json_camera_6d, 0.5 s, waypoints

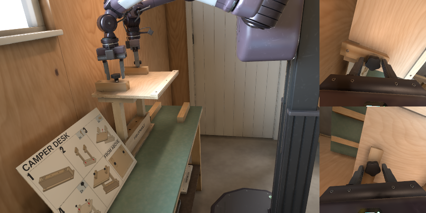R -116 -226 1201, 9 92 37, 10 36 -93, 50. L -183 -126 970, 9 93 37, 100 -9 -4, 51. Base. Camera 609, -9 -92 -37
{"right": {"position": [-0.116, -0.226, 1.201], "rotation": [0.991, -0.121, 0.056, 0.096, 0.361, -0.928], "gripper": 0.050}, "left": {"position": [-0.183, -0.126, 0.970], "rotation": [0.001, -0.368, 0.930, 0.996, -0.087, -0.036], "gripper": 0.051}, "base": [0.000, 0.000, 0.000]}

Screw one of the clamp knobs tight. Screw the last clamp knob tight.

{"right": {"position": [-0.116, -0.226, 1.200], "rotation": [0.360, -0.380, 0.852, 0.928, 0.053, -0.368], "gripper": 0.050}, "left": {"position": [-0.183, -0.126, 0.970], "rotation": [-0.888, -0.092, 0.450, 0.450, -0.367, 0.814], "gripper": 0.051}, "base": [0.000, 0.000, 0.000]}
